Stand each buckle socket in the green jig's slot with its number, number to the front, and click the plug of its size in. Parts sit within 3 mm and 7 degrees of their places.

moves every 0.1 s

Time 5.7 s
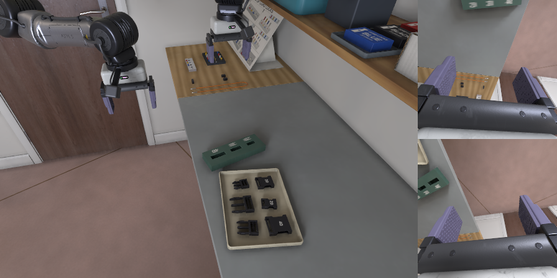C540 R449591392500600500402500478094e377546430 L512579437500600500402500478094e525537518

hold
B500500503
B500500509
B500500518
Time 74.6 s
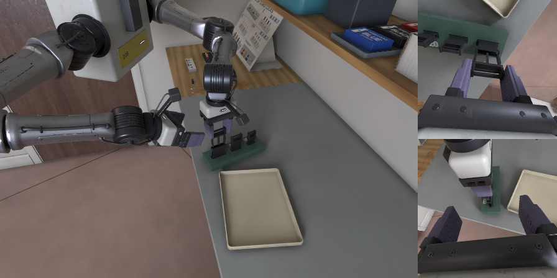C540 R485610393573547550556500417094e376567346 L504626408500600500411500454049e505581490

L500505500
L500506500
L500505500
L500503500
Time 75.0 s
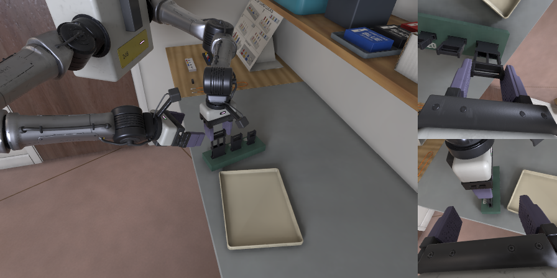C540 R485610393573547550556500417094e376567346 L504628408500600500411500454049e505583490

hold
hold
hold
L500507500
L500514500
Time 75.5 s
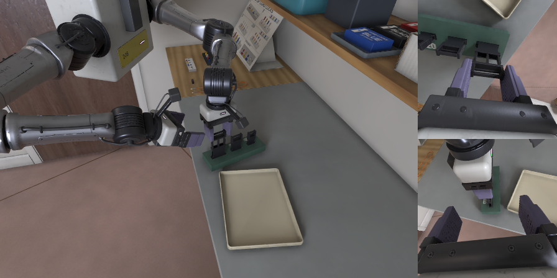C540 R485610393573547550556500417094e376567346 L504629408500600499411500454049e505584490

L500517500
L500517500
L500514500
L500510500
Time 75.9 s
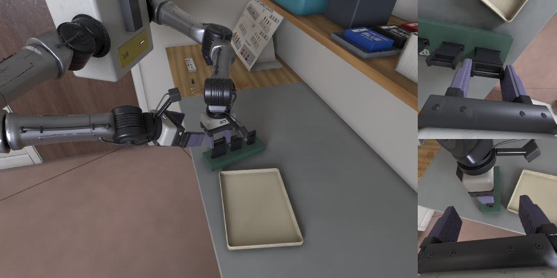C540 R485610393573547550556500417094e376567346 L504636408500600499411500454049e504587490

L500510501
L499512502
hold
hold
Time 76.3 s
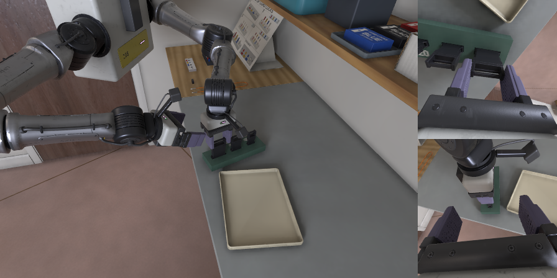C540 R486610393573547550556500417094e376567346 L504636408500600499411500454049e504588490

L499506501
L500501501
L500497501
L500494501
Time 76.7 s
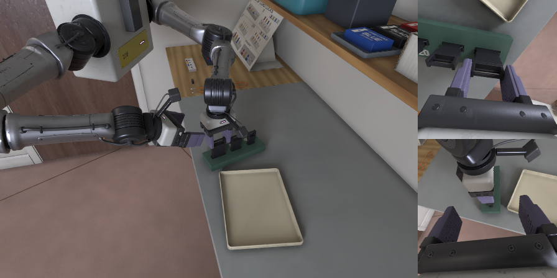C540 R485610393573547550556500417094e376567346 L504635408500600499411500454049e504588490

L500494500
hold
hold
hold
L500503500
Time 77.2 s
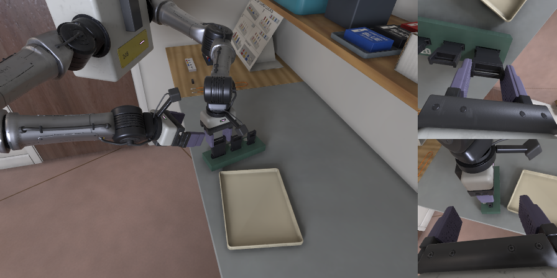C540 R485610393573547550556500417094e376567346 L504634408500600499411500454049e504587490

L500505500500500500510
L500504500
hold
hold
hold
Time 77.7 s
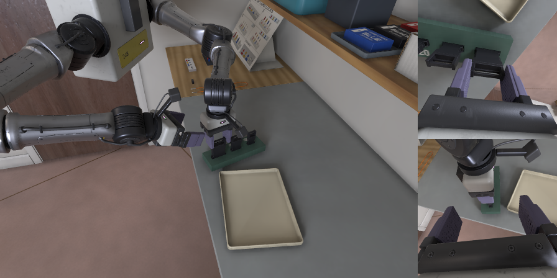C540 R485610393573547550556500417094e376567346 L504636408500600499411500454049e504588490

hold
hold
hold
L500499500
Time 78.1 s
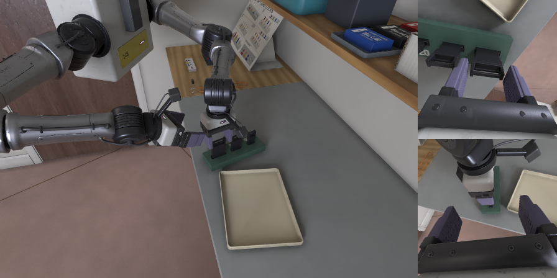C540 R485610393573547550556500417094e376567346 L504636408500600499411500454059e504588490

L500495500
L500489500
L500481500e503488500
L500475500500500500535e504482500
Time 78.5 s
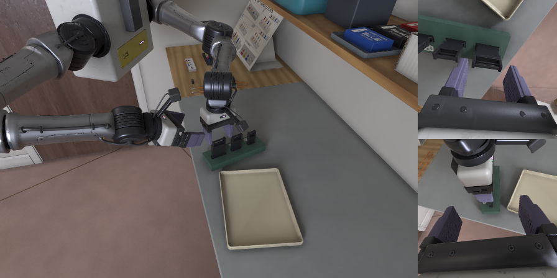C540 R485610393573547550556500417094e376567346 L504629408500600499411500454059e505585490

L500473500
L500474500
L500475500
L500475500
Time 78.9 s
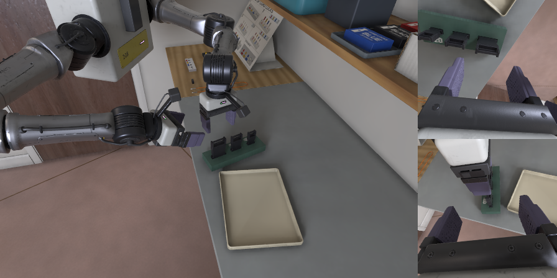C540 R485610393573547550556500417094e376567346 L504618408500600499411500454075e506578490

L500481500
L500488500
L499495500
hold
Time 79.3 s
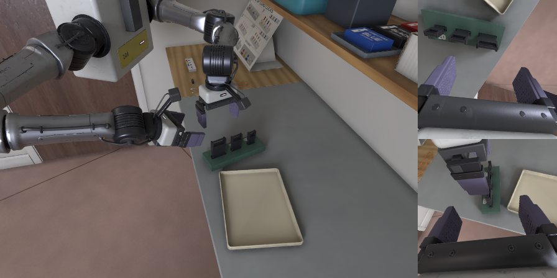C540 R485610393573547550556500417094e376567346 L504613408500600499411500454094e506575489

L500500500
hold
hold
hold
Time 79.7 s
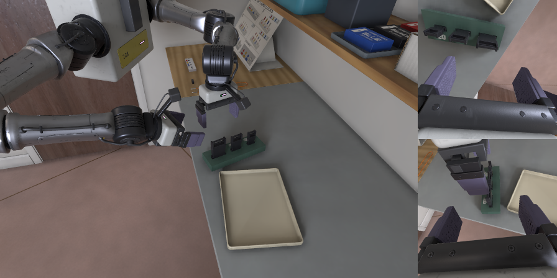C540 R485610393573547550556500417094e376567346 L504613408500600499411500454094e506575489

hold
hold
hold
hold
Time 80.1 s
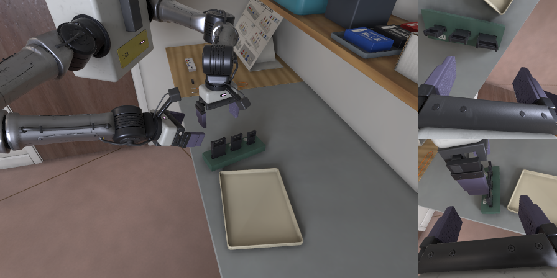C540 R485610393573547550556500417094e376567346 L504613408500600499411500454094e506575489

done
